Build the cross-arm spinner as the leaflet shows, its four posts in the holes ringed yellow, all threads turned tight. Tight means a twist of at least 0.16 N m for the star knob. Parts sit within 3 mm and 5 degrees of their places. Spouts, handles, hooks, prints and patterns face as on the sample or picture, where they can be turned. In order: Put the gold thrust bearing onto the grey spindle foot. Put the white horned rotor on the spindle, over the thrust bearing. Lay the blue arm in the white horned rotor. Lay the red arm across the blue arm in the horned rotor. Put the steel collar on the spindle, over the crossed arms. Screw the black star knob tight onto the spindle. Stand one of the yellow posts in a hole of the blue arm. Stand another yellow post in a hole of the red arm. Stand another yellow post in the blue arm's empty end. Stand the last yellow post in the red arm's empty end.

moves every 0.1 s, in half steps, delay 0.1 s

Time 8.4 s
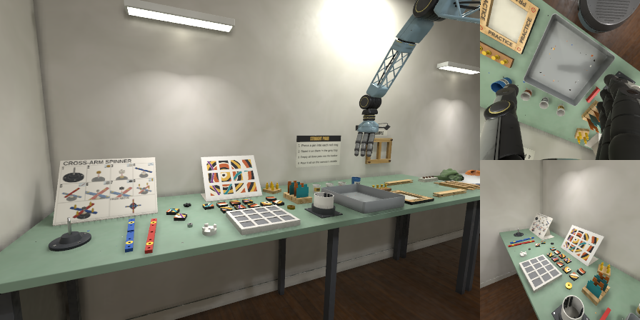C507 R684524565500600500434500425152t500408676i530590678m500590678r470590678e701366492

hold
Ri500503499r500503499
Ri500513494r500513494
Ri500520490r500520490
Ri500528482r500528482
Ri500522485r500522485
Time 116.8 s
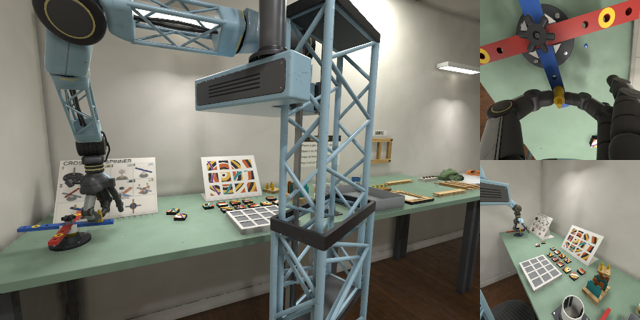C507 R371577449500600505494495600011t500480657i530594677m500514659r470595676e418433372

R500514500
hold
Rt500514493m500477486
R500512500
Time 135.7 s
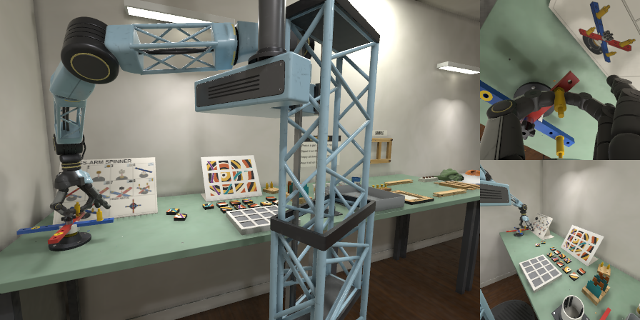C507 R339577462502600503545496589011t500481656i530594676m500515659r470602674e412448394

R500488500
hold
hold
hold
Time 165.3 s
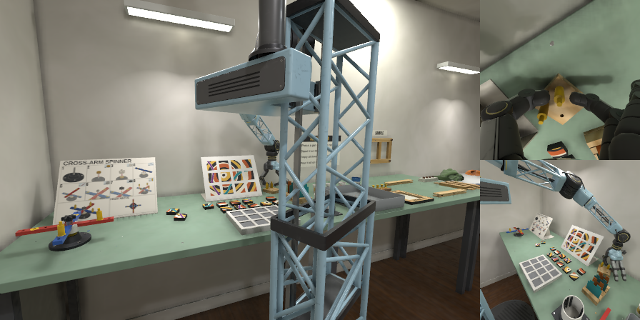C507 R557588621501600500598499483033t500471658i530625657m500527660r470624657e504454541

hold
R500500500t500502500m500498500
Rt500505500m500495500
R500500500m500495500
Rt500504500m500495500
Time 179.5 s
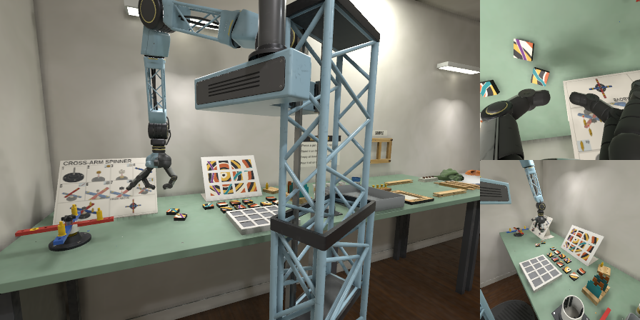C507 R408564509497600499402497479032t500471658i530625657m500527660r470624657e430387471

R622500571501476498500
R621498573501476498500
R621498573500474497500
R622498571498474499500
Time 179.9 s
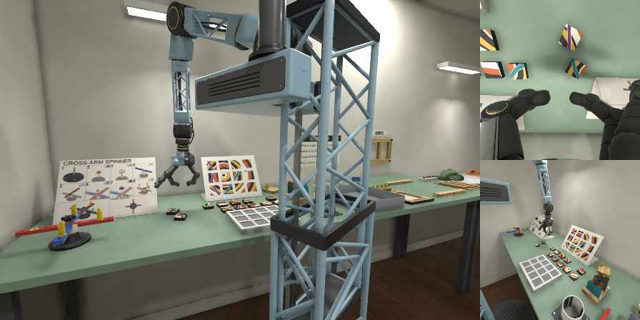C507 R433564524497600499408497461032t500471658i530625657m500527660r470624657e447383494

R619498572500474500500e592496581
R622500571501476498500e591498572
R620500570501476498500e594496565
R620498570501474498500e595502561
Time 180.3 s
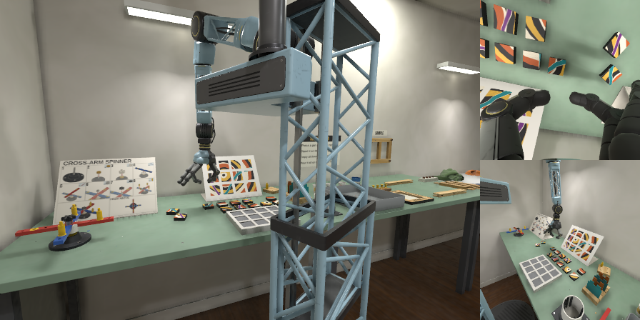C507 R458563538498600498417497445032t500471658i530625657m500527660r470624657e467382512

R621498573501474498500
R621498573501474498500
R619500572501474498500
R621498573500474500500
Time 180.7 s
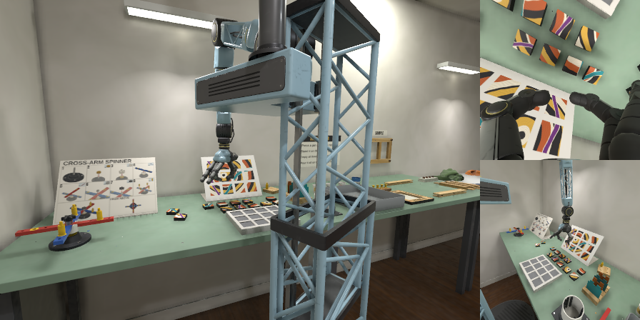C507 R483563553499600499429498430032t500471658i530625657m500527660r470624657e488382524

R621500573500474500500e599508536
R618500576503474500500e592514531
R614502578503474500500
R614504581501472498500
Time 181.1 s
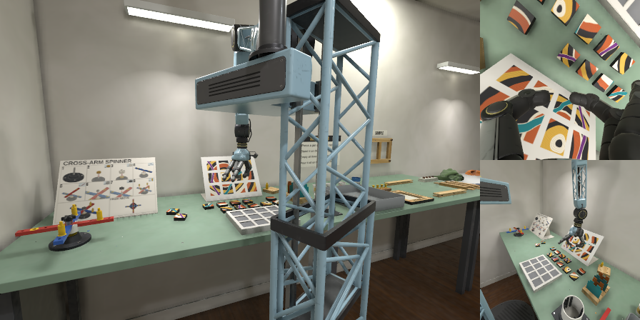C507 R508563568499600499444499417032t500471658i530625657m500527660r470624657e508384532

R611506586501470498500
R601510588503468500500
R591514595503466500500e604548522
R582520604503464500500e618562520
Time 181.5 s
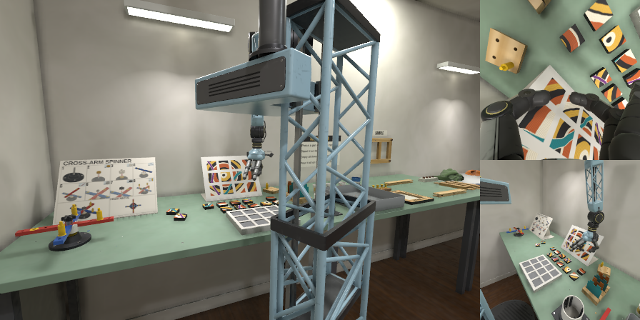C507 R530564586500600499463499407032t500471658i530625657m500527660r470624657e528391537

R571524608503464500500e621576517
R555528598502468501500e607584512
R537530577503474500500e585580508
R517530546503484500500e558564504
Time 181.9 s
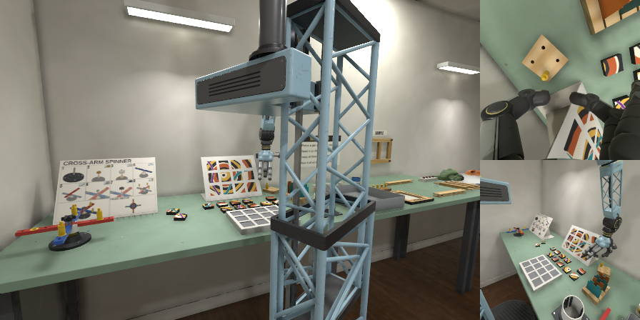C507 R545569607500600499488499401032t500471658i530625656m500527660r470624657e552406541

R504524521e532540502
R498514506
hold
hold
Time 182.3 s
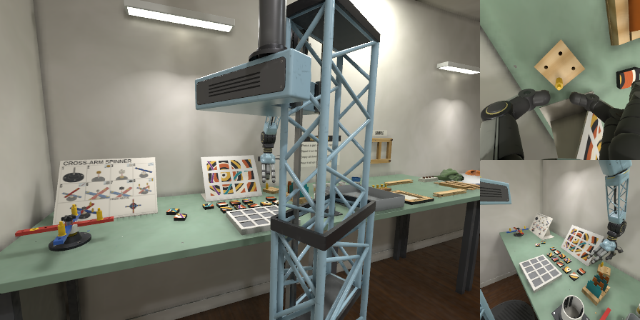C507 R548574613500600500495500400032t500471658i530625656m500527660r470624657e560416541

hold
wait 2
R497500500
hold
R498500499
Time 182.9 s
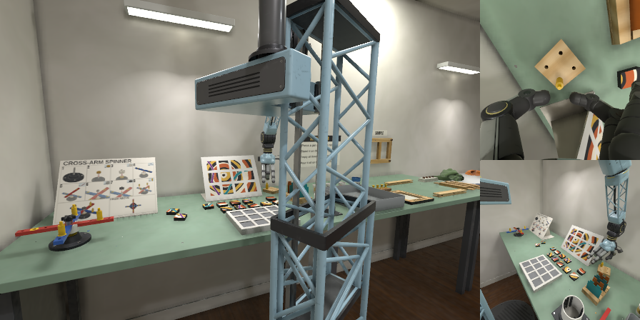C507 R548574613500600500495500400032t500471658i530625656m500527660r470624657e560415541

hold
hold
R500524500500498500500e509524502
R498546499e516548505
R500560497
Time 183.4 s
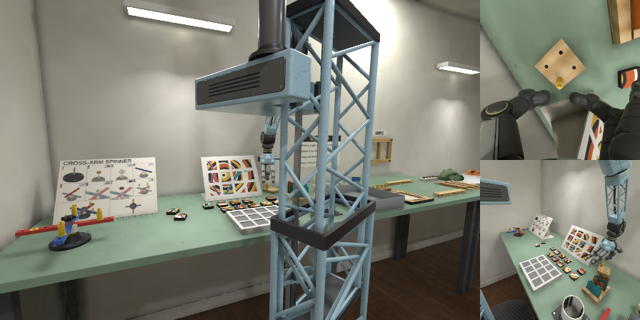C507 R548575613500600500495500400032t500471658i530625656m500527660r470624657e560417541

R500552500
R500540500
R498526499
R500512500
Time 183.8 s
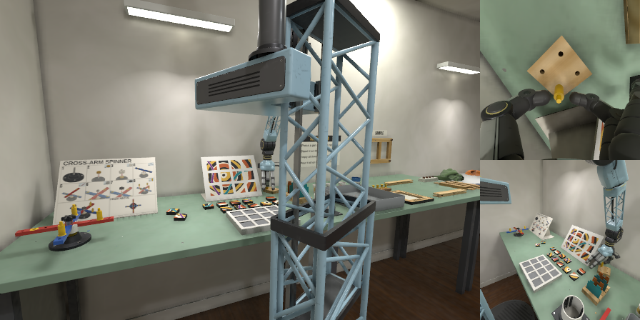C507 R548587613500600500496500400032t500471658i530625656m500527660r470624657e561427542

hold
hold
Rt500502500m500498500
Rt500505500m500495500
Rm500495500
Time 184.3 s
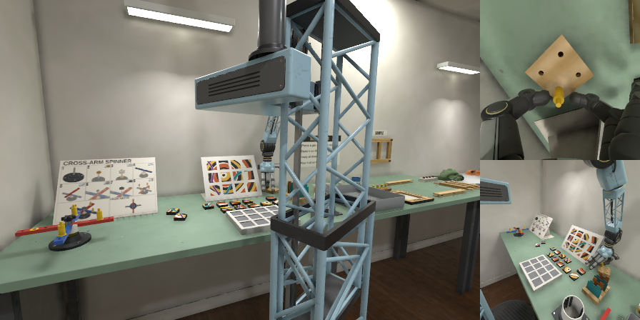C507 R548588613500600500496500400032t500471658i530625656m500526660r470624657e561428542

Rm500495500
Rt500503500m500495500
Rm500495500
Rt500503500m500495500
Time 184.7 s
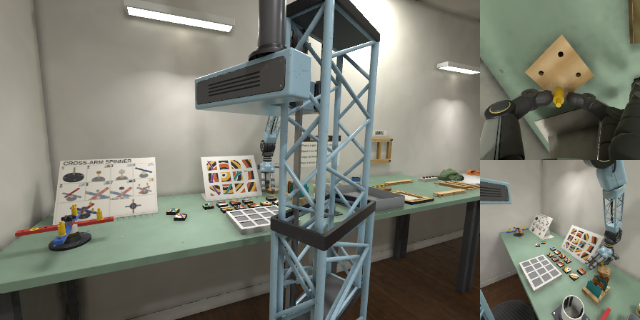C507 R548588613500600500496500400021t500476658i530625656m500520660r470624657e561428542

Rt500504500m500495500
Rt500504500m500495500
Rt500502499i500499501m500496498
Rt500507496i500494505m500487492r500495504
R500500500t500512492i500493506m500479486r500493506
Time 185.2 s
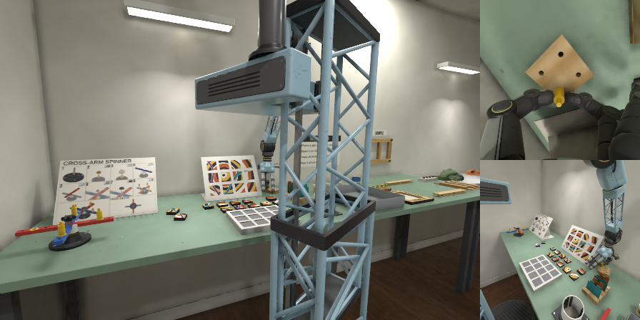C507 R548588613500600500496500400014t500479658i530625657m500516661r470624657e561428542

Rt500513492i500493506m500478485r500493506
Rt500514493i500492506m500477486r500492506
Ri500492506r500492506
Ri500492506r500492506
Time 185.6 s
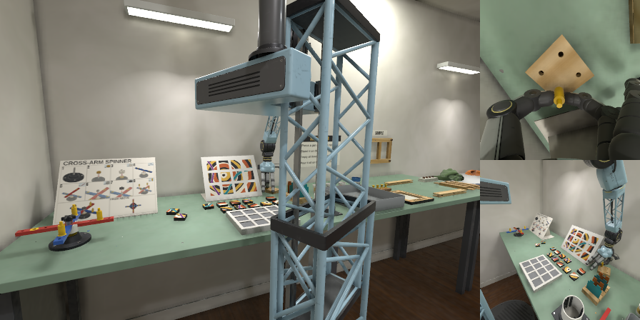C507 R548588613500600500496500400011t500480657i530617663m500515659r470617664e561428542

Ri500492505r500492505
R500496500i500492505r500492505
R500480500i500492505
R499462494i500492505r500494503
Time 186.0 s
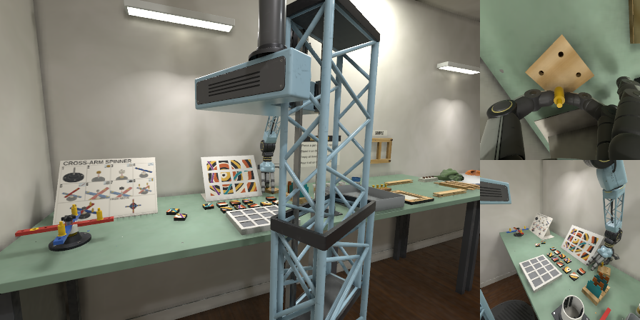C507 R548588613500600500496500400011t500480657i530607670m500515659r470606671e561428542

R494448465e519436489
R485446428498502499500i500497502r500495502e515414484
R472450395498504499500i500499500r500495502
R458456381r500495502
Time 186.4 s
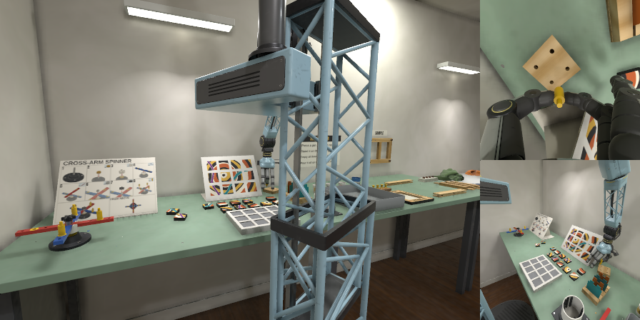C507 R546579606500600500495500400011t500480657i530600675m500515660r470600674e563416541

R440464378
R426470383497498500500i500498501
R414476388497494500500
R405480397497492500500
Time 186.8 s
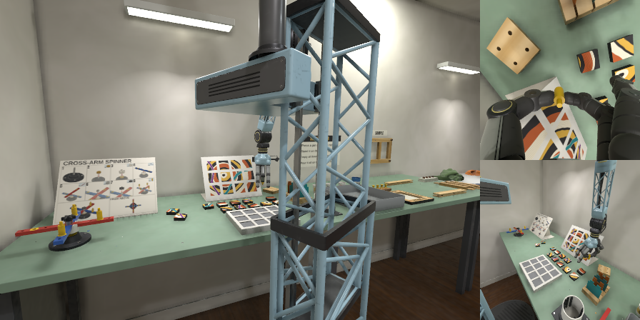C507 R535571582500600501494501400011t500480657i530599675m500515659r470596676e553396538

R396484402497490500500
R393488407497490500500
R390490410498490499500
R388490413498488499500
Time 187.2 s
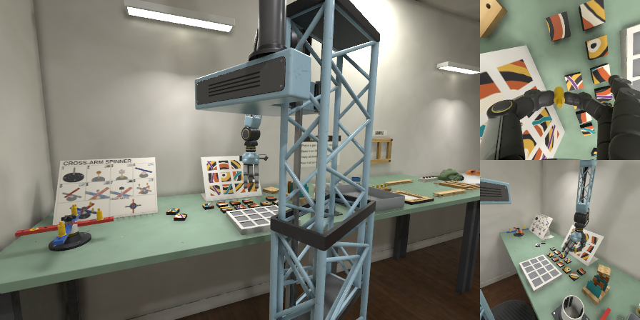C507 R515568562500600500501500400011t500480657i530597676m500515659r470595676e530387535

R386490415498488499500
R388492416498488499500
R385494416497488500500
R384494418497488500500
